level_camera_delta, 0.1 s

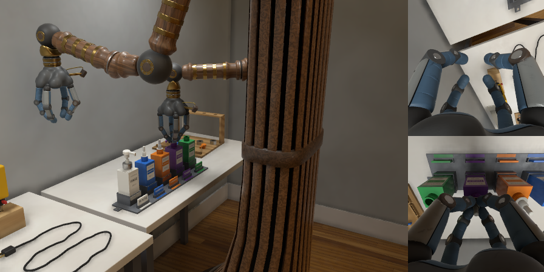R -130 518 1616, -1 100 -1, -97 -1 -24, 10, tips 0 -15 178, 15 0 179, 0 15 179, -15 0 179. L -528 358 1377, 0 100 1, 99 0 -10, 50, tips 0 35 178, 34 0 179, 0 -35 179, -35 0 179. Base. Camera 698, 0 30 95, 100 0 0

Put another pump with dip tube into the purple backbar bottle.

R500501500500500500501t500499500i501500500m500501500r499500500 L500500500500500500501i500500500m500500500r500500500 B500500500
